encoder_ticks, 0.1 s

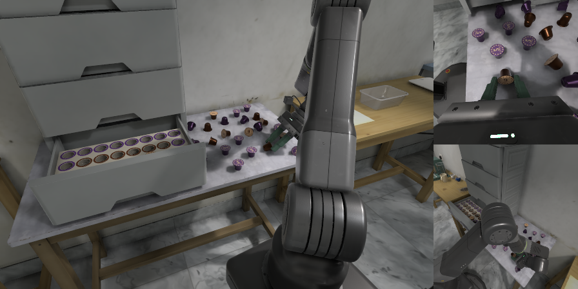R joints 40 51 79 39 78 44, 456 -221 23, 15 69 -71, 98 -21 0, 36. Torso joints 324. Base. Camera -117 287 536, 74 -37 -57, -45 -89 -1
2507,2626,2952,2496,2936,2544,36,324,0,0,2048

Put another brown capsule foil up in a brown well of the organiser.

2504,2607,2958,2496,2938,2549,35,324,0,0,2048
